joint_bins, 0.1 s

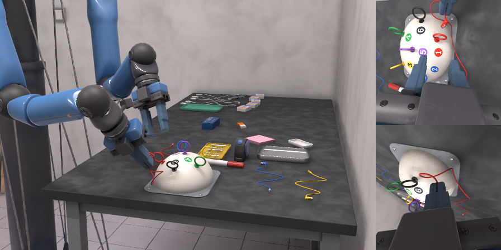R joints -4 15 88 37 -91 65, 557 -49 78, 13 62 -78, -80 -40 -45, 1. L joints -20 2 120 2 -92 -54, 497 50 135, 45 -22 -86, -87 -30 -38, 38. Torso joints 689. Base. Camera 1337 -813 442, -63 74 -24, 76 65 0

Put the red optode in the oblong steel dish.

127 129 124 129 131 132 0 127 129 123 128 133 128 103 128 128 128 128
